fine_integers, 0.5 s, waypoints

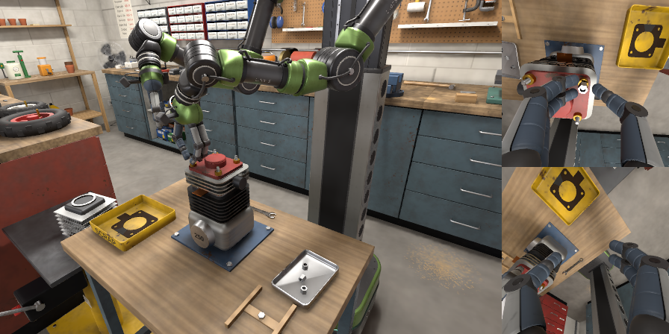R 534 -334 310, 0 0 -100, -59 -81 0, 70, tips 0 -45 145, 12 43 147, -12 43 146. L 587 -146 257, 4 1 -100, -1 -100 -1, 19, tips 0 19 145, 12 -18 146, -12 -18 147. Base. Camera 1027 395 549, -70 -56 -44, -61 79 -4
53449,-33434,30985,-29842,9785,-24,7024,0,-4468,14533,1151,4278,14684,-1151,4256,14645,58705,-14625,25711,-31298,182,-555,1938,0,1869,14543,1152,-1753,14645,-1152,-1804,14657,0,0,0

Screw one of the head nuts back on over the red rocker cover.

53490,-33469,30964,-29840,9786,-22,7045,0,-4477,14532,1151,4313,14686,-1152,4291,14647,58838,-14799,25770,-30699,-6340,-268,1918,0,1905,14602,1151,-1739,14650,-1152,-1761,14644,7,-8,0
